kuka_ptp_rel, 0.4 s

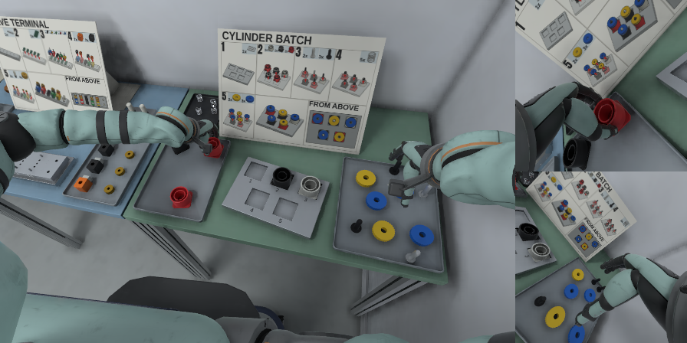R joints 2 147 -28 132 66 -6 76, 370 -398 203, 0 0 -100, 100 0 0, 81, tips 13 -10 103, 20 89 104, 5 90 105. L joints 80 37 -86 91 63 -69 96, 551 38 49, 0 0 -100, -98 19 0, 40, tips 13 -13 104, 18 -68 105, 3 -65 105. Torso joints 282. Base. Camera 74 -198 661, 54 12 -83, 11 -99 -8

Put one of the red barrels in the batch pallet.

R: PTP_REL {A1 -0.17, A2 -0.09, A3 0.19, A4 -0.07, A5 0.04, A6 -0.12, A7 0.04}
L: PTP_REL {A1 4.84, A2 -6.25, A3 -0.02, A4 6.58, A5 3.86, A6 -10.35, A7 10.64}
L: GRIP(25.7)
